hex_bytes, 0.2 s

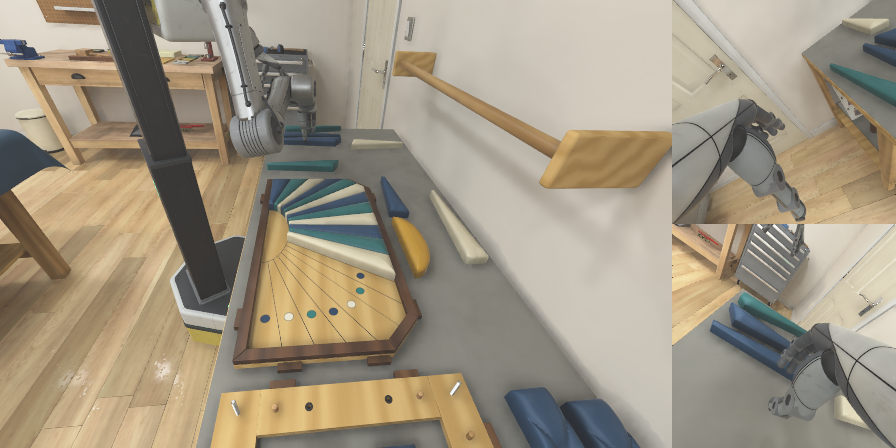R -103 404 1112, 2 100 8, 3 -8 100, 45, tips 14 20 134, 25 81 136, 7 81 135, -11 82 131. L -299 323 1556, 0 100 0, -98 0 -19, 104, tips 9 10 133, 25 -112 135, 6 -113 135, -11 -113 131. Base. Camera 1296, 3 61 79, 100 -5 0

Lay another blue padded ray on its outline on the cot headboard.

8B8AC984887681179C91D8008008008008008008008008008008008007FB800803800800800000800800800800800800800800800800800800800800800
